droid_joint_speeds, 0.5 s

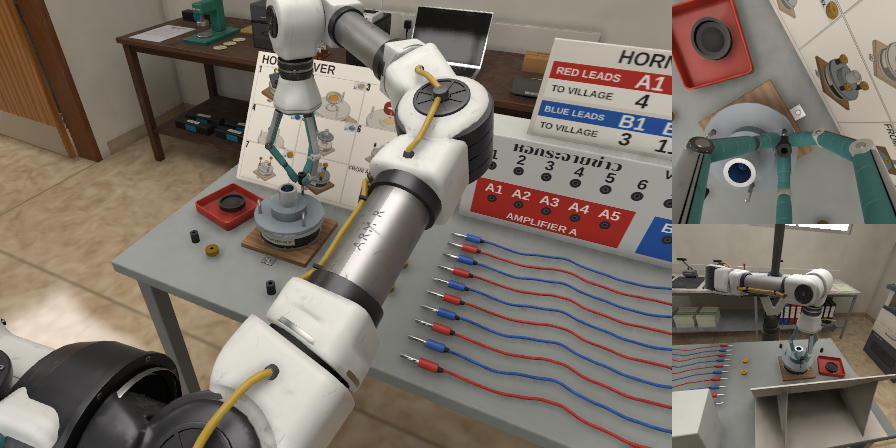R joints 129 20 -101 66 -70 96 -68, 680 -32 930, 0 0 -100, 39 -92 0, 11, tips 0 -11 199, 10 6 199, -11 6 199. Torso joints 152. Base. Camera 0 -333 1385, 75 25 -61, 32 -95 0

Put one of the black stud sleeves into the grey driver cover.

[-0.06, 0.02, -0.01, 0.06, -0.04, -0.07, 0.03, 1.00, 0.000, 0.000, 0.000, 0.000, 0.000, 0.000, 0.000, 0.000, 0.000, 0.000, 0.000, 0.000, 0.000]
